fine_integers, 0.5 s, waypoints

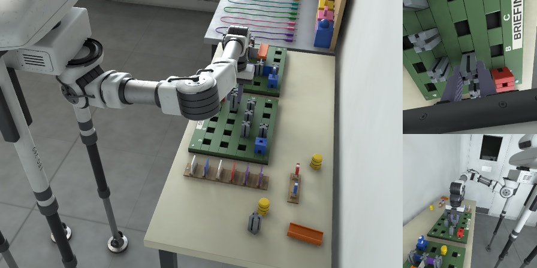R 619 268 901, 0 0 -100, -100 1 0, 23. Base. Camera 760 -872 1807, -16 71 -69, 98 22 0
61881,26769,90110,-22064,22360,-18,2316,0,0,0

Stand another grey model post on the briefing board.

61991,26810,89375,-22058,22346,-24,0,-22,-9,1
